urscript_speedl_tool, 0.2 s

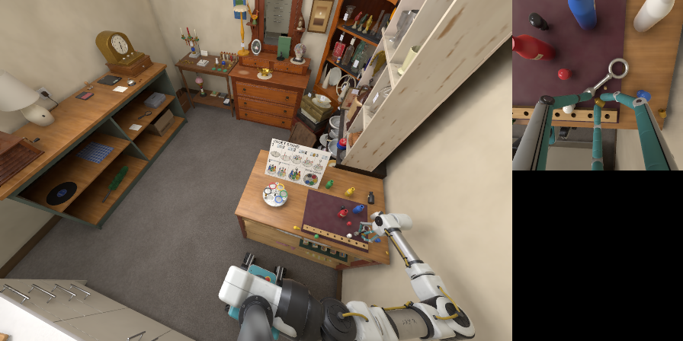R 660 1109 254, -6 100 4, 66 7 -75, 19, tips 0 -20 199, 12 6 200, -12 7 200. Base. Camera 1972, -1 83 55, 100 1 0

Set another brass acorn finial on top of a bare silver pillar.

speedl(in_tool([-0.091, -0.257, 0.018, 0.60, -0.15, -0.15]), a=5)
rq_move(250)
set_thumb([0.000, 0.000, 0.000])
set_index([0.000, 0.000, 0.000])
set_middle([0.000, 0.000, 0.000])
set_base([0.000, 0.000, 0.00])
